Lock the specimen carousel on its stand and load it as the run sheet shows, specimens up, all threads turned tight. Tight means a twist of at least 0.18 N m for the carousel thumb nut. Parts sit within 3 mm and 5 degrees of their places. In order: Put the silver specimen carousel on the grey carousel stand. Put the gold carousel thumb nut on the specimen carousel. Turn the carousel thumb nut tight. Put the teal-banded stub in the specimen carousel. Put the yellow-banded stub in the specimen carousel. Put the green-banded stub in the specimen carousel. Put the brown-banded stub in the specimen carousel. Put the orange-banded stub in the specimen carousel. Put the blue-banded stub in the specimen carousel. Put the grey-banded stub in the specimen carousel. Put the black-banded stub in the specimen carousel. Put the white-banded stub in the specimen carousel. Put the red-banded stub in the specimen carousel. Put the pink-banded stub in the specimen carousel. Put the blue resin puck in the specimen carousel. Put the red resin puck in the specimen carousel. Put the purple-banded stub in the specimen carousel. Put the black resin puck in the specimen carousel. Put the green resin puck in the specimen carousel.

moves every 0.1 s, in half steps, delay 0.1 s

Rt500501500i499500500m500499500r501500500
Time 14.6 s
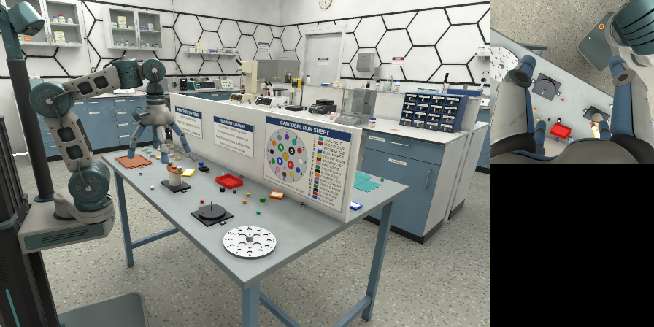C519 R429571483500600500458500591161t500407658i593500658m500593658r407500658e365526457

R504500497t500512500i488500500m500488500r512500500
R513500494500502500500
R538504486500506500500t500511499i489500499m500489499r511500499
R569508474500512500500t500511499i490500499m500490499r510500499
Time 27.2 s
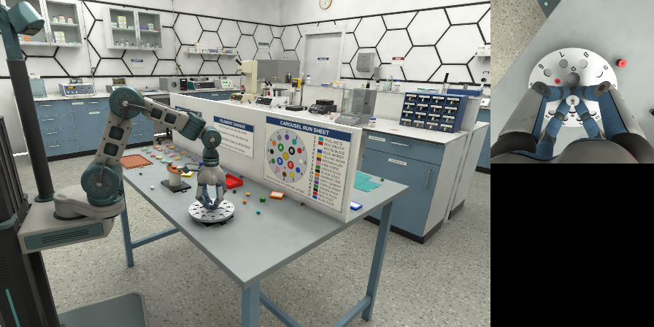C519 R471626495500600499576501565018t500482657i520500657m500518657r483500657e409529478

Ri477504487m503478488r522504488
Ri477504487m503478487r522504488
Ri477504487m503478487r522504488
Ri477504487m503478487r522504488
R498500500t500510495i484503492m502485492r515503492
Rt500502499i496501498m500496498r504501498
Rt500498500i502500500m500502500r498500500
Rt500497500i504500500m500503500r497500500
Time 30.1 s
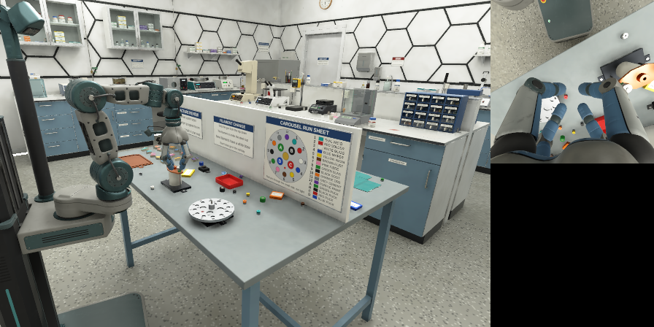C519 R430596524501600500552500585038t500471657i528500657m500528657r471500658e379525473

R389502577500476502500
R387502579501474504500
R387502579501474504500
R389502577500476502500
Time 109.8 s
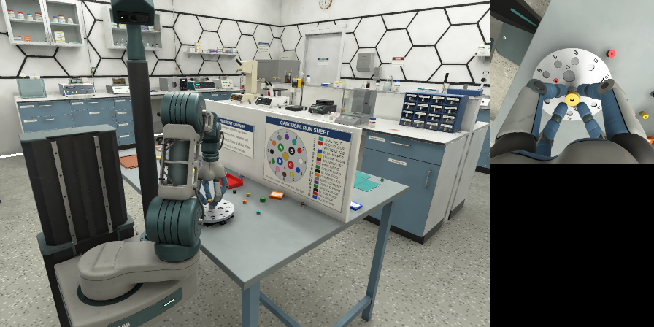C519 R471621495500600500581500559032t500475657i525500657m500526658r474500657e463529429

R500500500500388500500
R500500500500388500500
R498500500500388500500
R500500498500388500500
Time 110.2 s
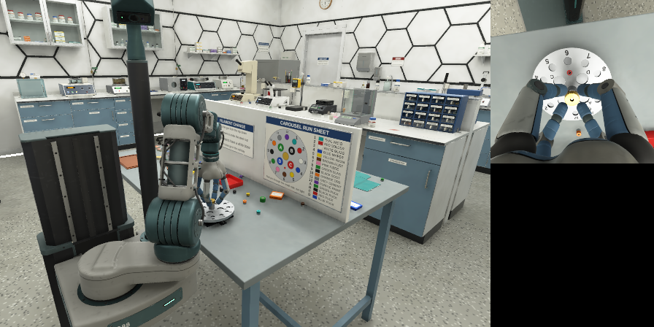C519 R471621496500600500522500598032t500475657i525500657m500526658r474500657e463529429

R500500498500386500500
R500500500500386500500
R498500500500388500500
R498500500500388500500
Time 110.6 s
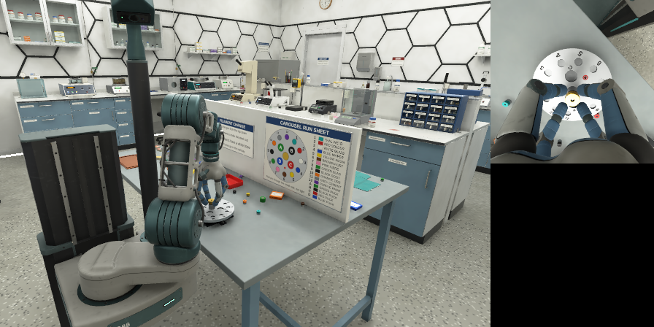C519 R471622495500600500434500576032t500475657i525500657m500526658r474500657e464530429

R500500500502386500500
R500500500502386500500
R500500500500388500500
R500500500500388500500
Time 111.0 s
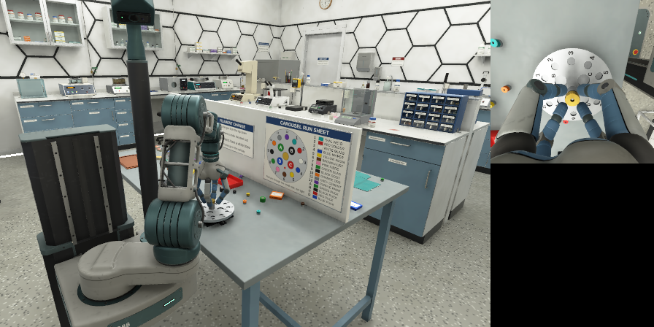C519 R471622495499600500400499503032t500475657i525500657m500526658r474500657e464530429

R500500500500388500500
R500498498502388500500
R500500500502386500500
R500500500500394500500
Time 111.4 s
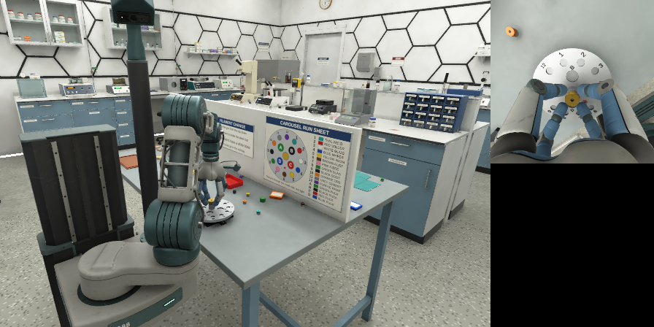C519 R470622495499600500430500428032t500475657i525500657m500526658r474500657e464530428

R500500500500434500500
R500500500500476500500
hold
hold
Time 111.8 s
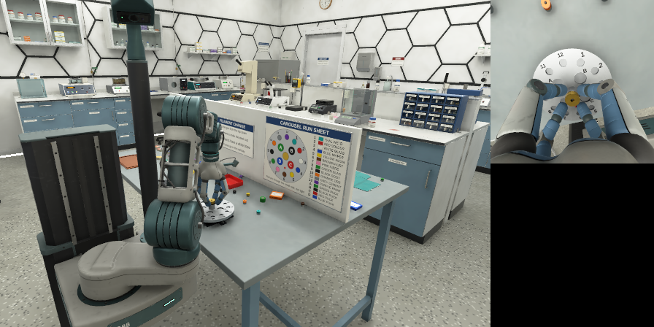C519 R471622495499600500464500407032t500475657i525500657m500526658r474500657e464531429

Rt500504500i496500500m500495500r505500500
hold
Rt500501500i499500500m500498500r501500500
Rt500503499i494500498m500494498r505500498
Rt500506498i490500496m500489495r510500496
Rt500507497i488500495m500488494r512500495
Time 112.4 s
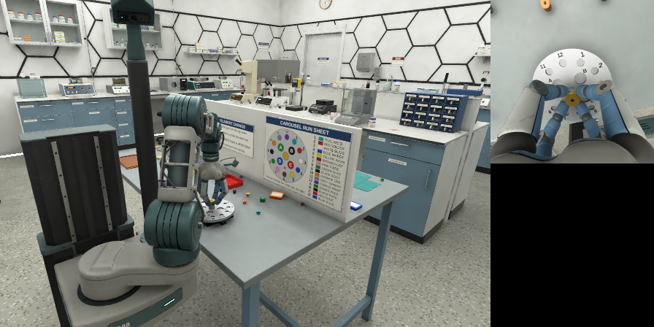C519 R471622495499600500464500407025t500478657i522500657m500522658r478500657e464531429

hold
Rr510500495
hold
R500498500500506500500
R500498500500544500500
R500498500500588500500
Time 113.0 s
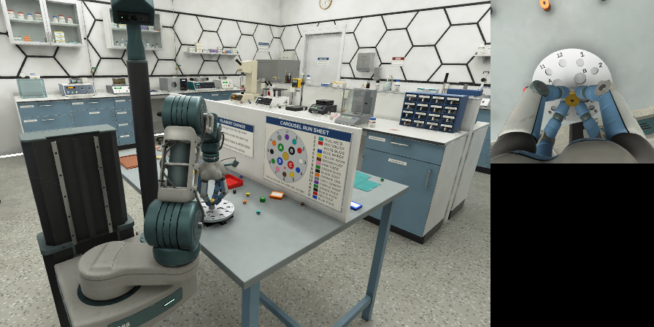C519 R471622495499600500462499407022t500480656i520500657m500520657r480500657e464531429

R500498500500610500500
R500498500500612498500
R500498500500612498500
R500498500500612500500
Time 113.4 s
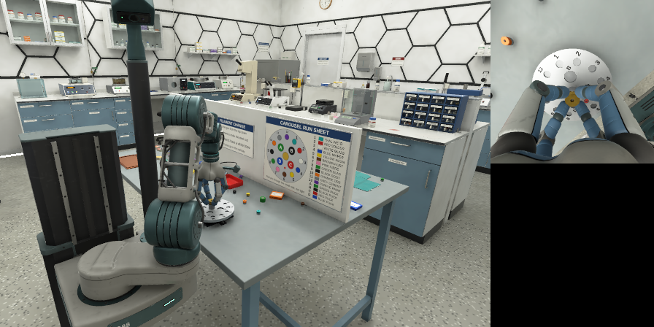C519 R471622495500600500411500455022t500480656i520500657m500520657r480500657e464530429

R500498500500614500500
R500498500500614500500
R500498500500614500500
R500498500500612500500
